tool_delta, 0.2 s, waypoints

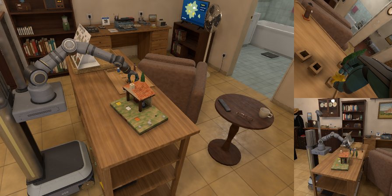R -80 686 1177, 0 100 0, 89 0 46, 22, tips 13 22 104, 18 57 105, 4 57 105. Base. Camera 752, 2 58 82, 100 -4 0

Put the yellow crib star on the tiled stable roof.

R500500502500500500501t500500500i500500500m500500500 B500500500
